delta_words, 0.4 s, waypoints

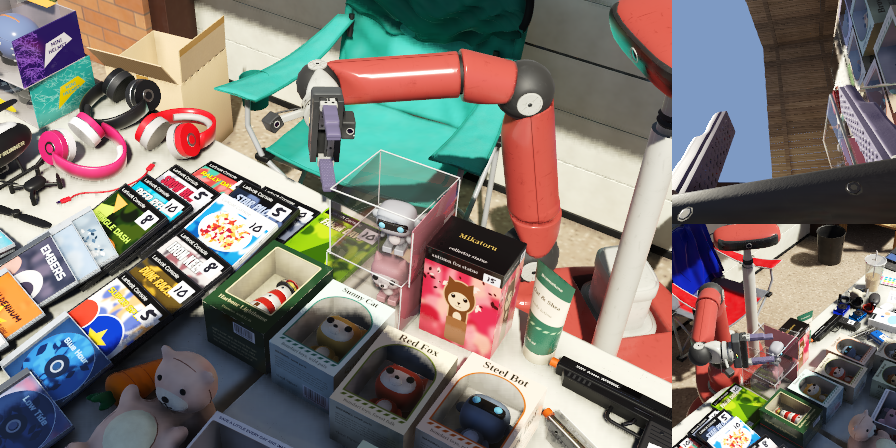R -6 737 1038, 9 -2 -100, -7 100 -2, 81. Camera 1756, 0 64 77, 100 0 0

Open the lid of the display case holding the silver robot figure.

R right 15 up 2 away 5 tipnear 7 tipright 2 close 1
